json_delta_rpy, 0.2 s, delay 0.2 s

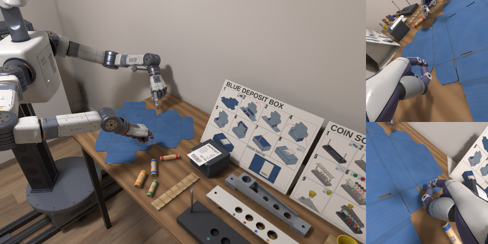R 562 -355 822, 6 3 -100, 87 49 7, 0, tips 33 79 95, 29 110 121, 5 40 64, -10 38 59, -22 37 55. L 630 0 820, 1 -7 -100, -25 96 -7, 0, tips 33 -78 94, 29 -110 121, 5 -40 64, -10 -38 59, -22 -38 55. Base. Camera 677 -1221 1553, 6 81 -58, 100 -8 0

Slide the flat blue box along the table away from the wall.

{"right": {"position": {"x": 0.5, "y": 0.0, "z": -10.9}}, "left": {"position": {"x": -0.6, "y": -0.1, "z": -9.9}}}
